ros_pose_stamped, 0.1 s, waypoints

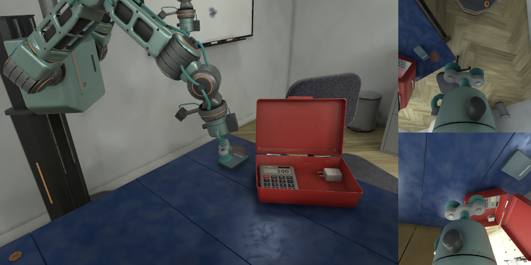R 636 -447 891, 23 -2 -97, 10 100 0, 40. L 530 2 1089, 0 0 -100, 0 100 0, 40. Camera 606 -1030 1228, -5 90 -43, 100 3 -6
right_pose: {position: {x: 0.6363, y: -0.4472, z: 0.8913}, orientation: {x: 0.047, y: 0.992, z: -0.005, w: 0.115}}
right_gripper: {position: 0.0400}
left_pose: {position: {x: 0.5304, y: 0.0018, z: 1.0888}, orientation: {x: 0.000, y: 1.000, z: 0.000, w: 0.001}}
left_gripper: {position: 0.0400}

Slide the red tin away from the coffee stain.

right_pose: {position: {x: 0.7229, y: -0.4321, z: 0.8478}, orientation: {x: 0.056, y: 0.988, z: -0.011, w: 0.145}}
left_pose: {position: {x: 0.5300, y: 0.0019, z: 1.0892}, orientation: {x: 0.000, y: 1.000, z: 0.000, w: 0.000}}
